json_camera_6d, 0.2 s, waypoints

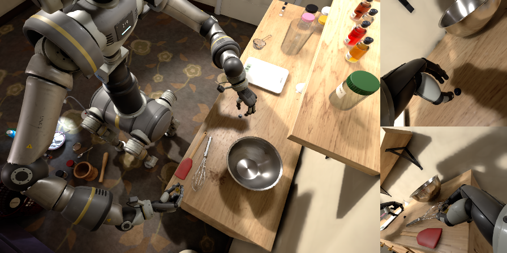R -37 216 692, 49 -66 56, 87 43 -26, 0, tips 13 32 104, 14 45 104, 6 38 53, -9 36 48, -19 35 43. L 230 -70 840, 4 49 87, -73 -58 35, 27, tips 12 -19 104, 20 -59 106, 5 -59 105, -8 -34 55, -18 -33 50. Camera 769, 0 -45 -89
{"right": {"position": [-0.037, 0.216, 0.692], "rotation": [0.069, -0.613, -0.787, 0.868, 0.426, -0.256], "gripper": 0.000, "thumb": [0.013, 0.032, 0.104], "index": [0.014, 0.045, 0.104], "middle": [0.006, 0.038, 0.053], "ring": [-0.009, 0.036, 0.048], "little": [-0.019, 0.035, 0.043]}, "left": {"position": [0.230, -0.070, 0.840], "rotation": [-0.679, 0.653, -0.334, -0.733, -0.581, 0.355], "gripper": 0.027, "thumb": [0.012, -0.019, 0.104], "index": [0.020, -0.059, 0.106], "middle": [0.005, -0.059, 0.105], "ring": [-0.008, -0.034, 0.055], "little": [-0.018, -0.033, 0.050]}}

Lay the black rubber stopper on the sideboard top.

{"right": {"position": [-0.037, 0.217, 0.692], "rotation": [0.070, -0.613, -0.787, 0.867, 0.427, -0.256], "gripper": 0.000, "thumb": [0.014, 0.036, 0.102], "index": [0.014, 0.042, 0.103], "middle": [0.006, 0.038, 0.053], "ring": [-0.009, 0.036, 0.047], "little": [-0.018, 0.035, 0.043]}, "left": {"position": [0.231, -0.069, 0.841], "rotation": [-0.679, 0.653, -0.335, -0.733, -0.581, 0.355], "gripper": 0.027, "thumb": [0.012, -0.020, 0.104], "index": [0.020, -0.059, 0.106], "middle": [0.005, -0.059, 0.105], "ring": [-0.008, -0.034, 0.055], "little": [-0.018, -0.033, 0.049]}}
